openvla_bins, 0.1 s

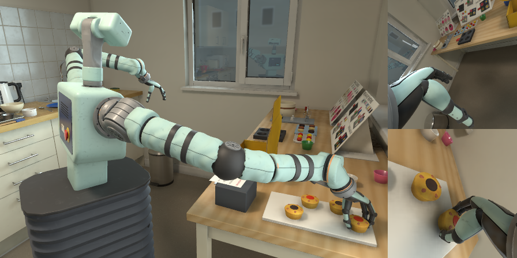R 464 271 762, 6 99 9, 98 -7 16, 35, tips 13 16 104, 18 62 105, 4 64 105. L -202 -158 1434, 2 96 29, -83 18 -53, 81, tips 13 10 103, 18 -89 104, 3 -90 105. Base. Camera 515, -2 -96 -29

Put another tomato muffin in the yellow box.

127 119 126 128 128 128 67 128 127 128 128 128 128 128 128 128 128 128 128 128 128 128 255 128 128 128 128 128 128 128 128 128 128 128 128
